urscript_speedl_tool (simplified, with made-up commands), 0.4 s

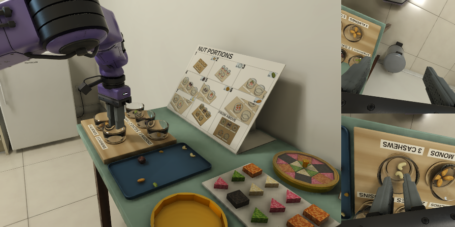R -160 340 682, 0 100 0, -79 0 62, 21. L -351 110 891, 0 100 0, -68 0 73, 94. Base. Camera 413, 1 41 91, 100 -3 0

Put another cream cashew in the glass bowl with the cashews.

right: speedl(in_tool([-0.077, -0.194, -0.019, 0.00, -0.01, 0.46]), a=5)
right: rq_move(198)
left: speedl(in_tool([0.000, 0.000, 0.000, 0.00, 0.00, 0.00]), a=5)
left: rq_move(0)
set_base([0.000, 0.000, 0.000])
